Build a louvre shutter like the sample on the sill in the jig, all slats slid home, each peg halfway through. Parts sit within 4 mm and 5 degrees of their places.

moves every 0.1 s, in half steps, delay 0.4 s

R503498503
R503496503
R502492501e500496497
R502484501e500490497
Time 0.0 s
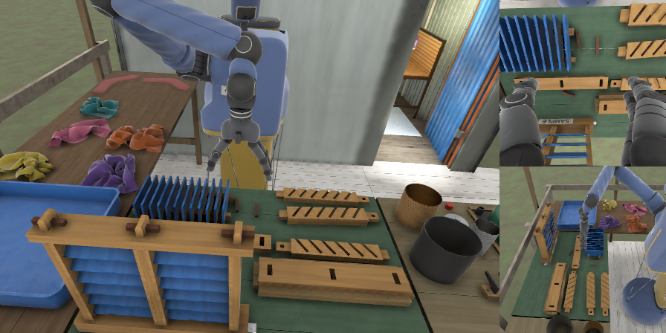C537 R497641436500600500599499487152t500408677i515590678m485590678e405532491

R503476503e500482497
R503472503e501476496
R503464503e501470496
R502458501e500466497
R502454501e501462498
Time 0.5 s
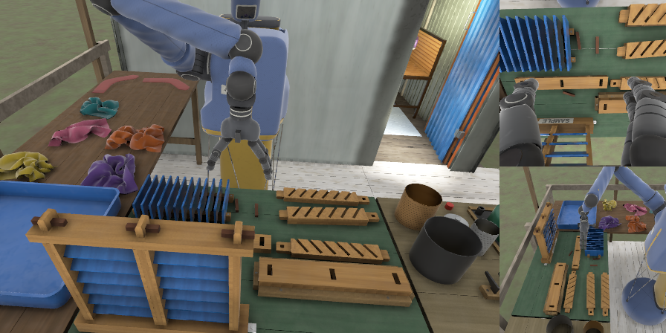C537 R497639436501600500599499487152t500408677i515590678m485590678e405530491

R503448503e500458500
R503446503e501458498
R502454501e500462497
R502460501e501464496
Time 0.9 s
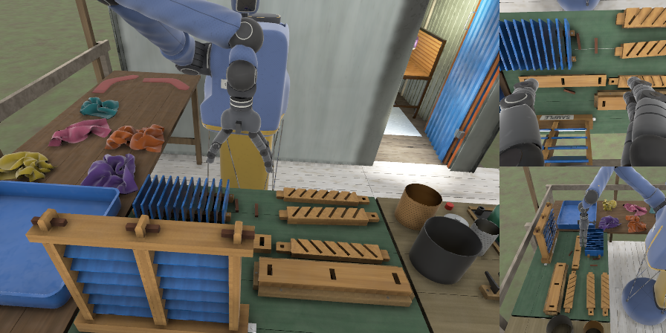C537 R497632436501600500599499487152t500408677i515590678m485590678e405523491

R503458503e500462497
R503454503e500460497
R503454503e500462497
R503458503e501464496
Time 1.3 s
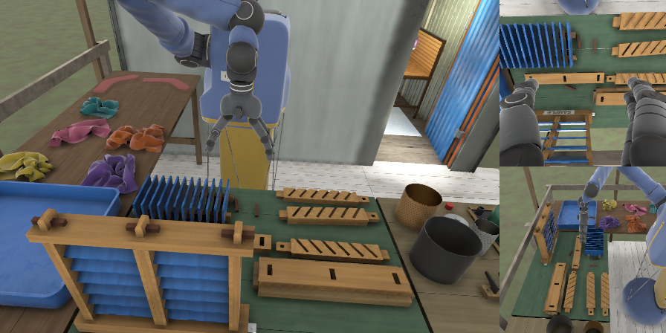C537 R497621436501600500599499487152t500408677i515590678m485590678e405513492

R503458503e501464496
R502458501e501462496
R502456501e500462497
R503456503e500462497
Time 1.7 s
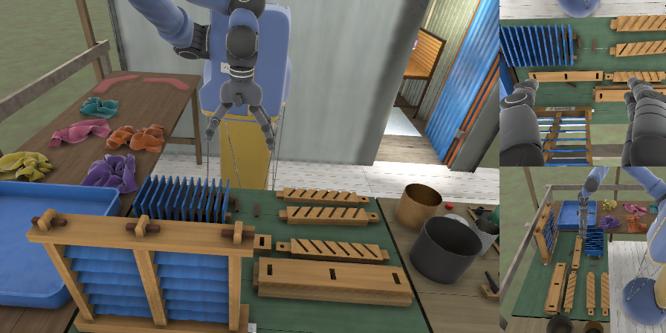C537 R497612436501600500599499487152t500408677i515590678m485590678e405504492

R503454503e501462498
R503458503e501464496
R503458503e501464496
R504458501e501462496
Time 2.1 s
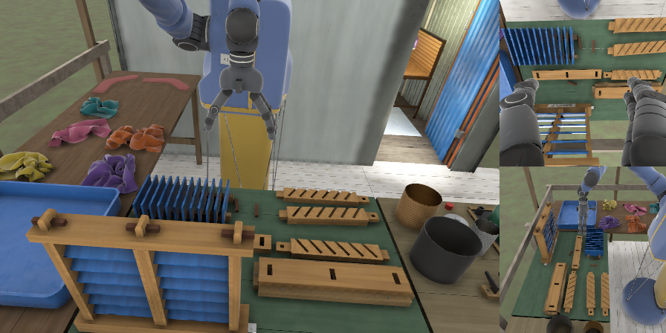C537 R497603436501600500599499487152t500408677i515590678m485590678e405495492

R503454503e500460497
R503454503e500462497
R503458503e500464497
R503456503e500464497
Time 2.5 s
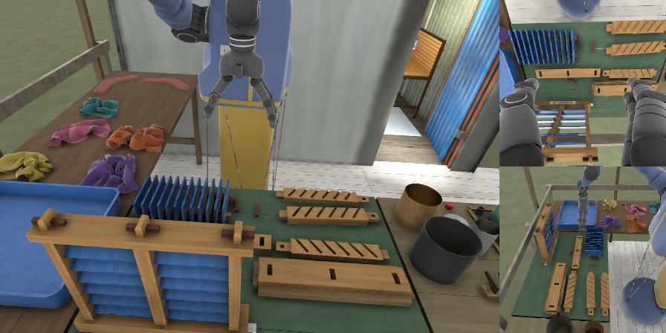C537 R497594436500600500599499487152t500408677i515590678m485590678e405486492

R502456501e500462497
R502456501e500462497
R503458503e501464496
R503456503e501462496
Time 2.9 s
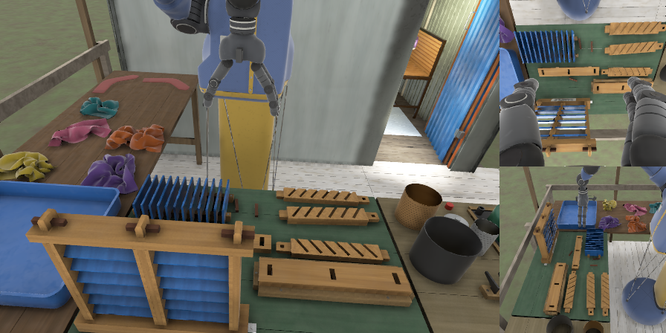C537 R497585436501600500599499487152t500408677i515590678m485590678e405477492

R503456503e501462496
R503456503e501462496
R503456503e501462496
R503454503e501460498
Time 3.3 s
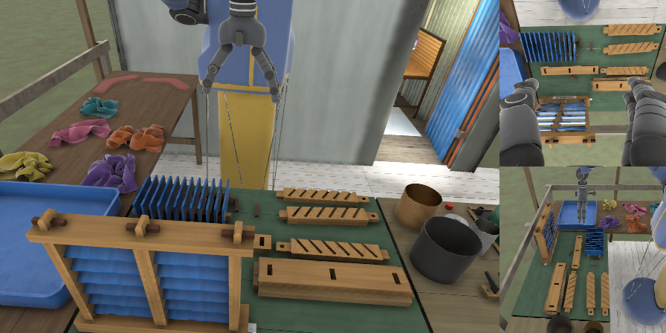C537 R497576436501600500599499487152t500408677i515590678m485590678e405468492

R503456503e501462498
R503458503e501466496
R504460501e501466496
R504460501e501464496
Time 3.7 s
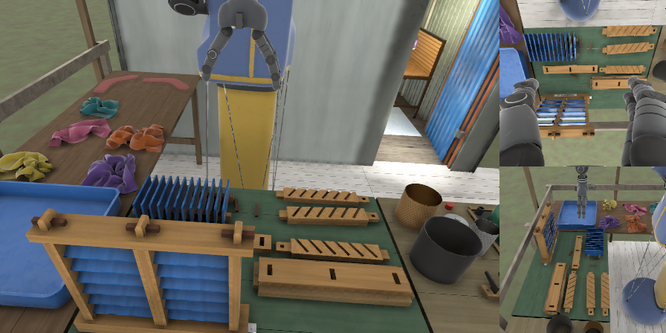C537 R496567436500600500599500487152t500408677i515590678m485590678e405459492

R503458503e501464496
R503456503e500462497
R505462504e500466494
R505468504e499468492
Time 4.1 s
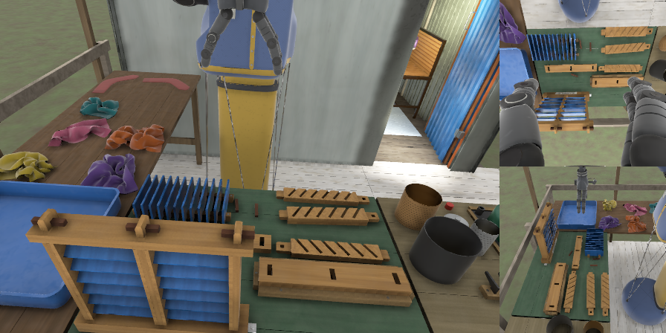C537 R497558436501600500599499487152t500408677i515590678m485590678e405450492

R503474503e500476494
R503482503e500486497
R503490503e500496497
hold
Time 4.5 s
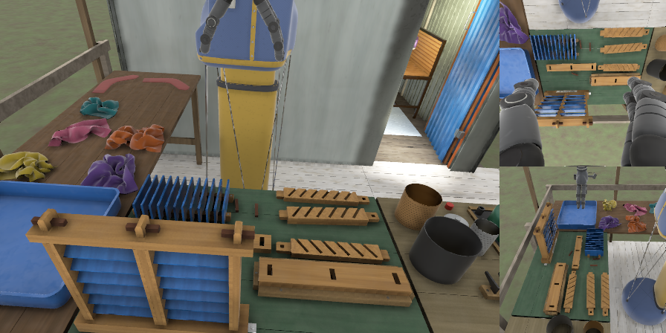C537 R497550436501600500599499487152t500408677i515590678m485590678e405441492

hold
R503496503
hold
hold
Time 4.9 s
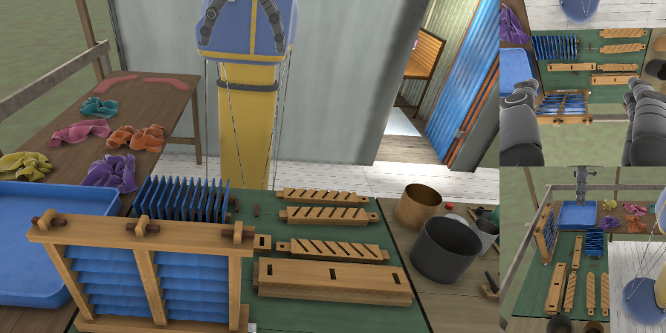C537 R497546436501600500599499487152t500408677i515590678m485590678e405437491

B500502500
B500508501
B499518503
B498529504
B498538505
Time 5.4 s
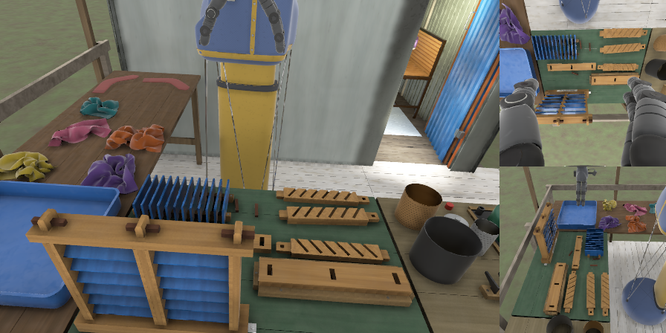C537 R497546436501600500599499487152t500408677i515590678m485590678e405437491

B498546506
B497553507
B497559508
B497564509
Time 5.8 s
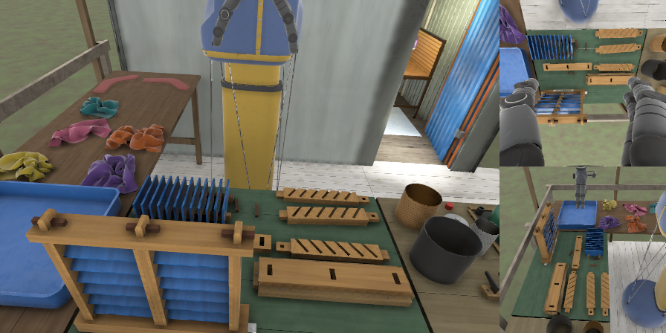C537 R507546435501600500599499487152t500408677i515590678m485590678e414437490

B496567509
B496569510
B496569510
B497565509
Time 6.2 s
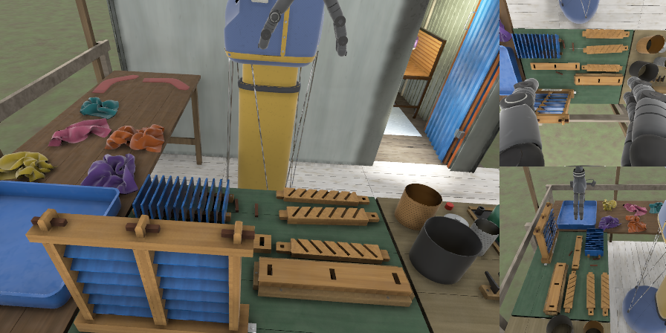C537 R536546433501600500599499490152t500408677i515590678m485590678e439437486

B497561508
B497556508
B497549507
B498541506
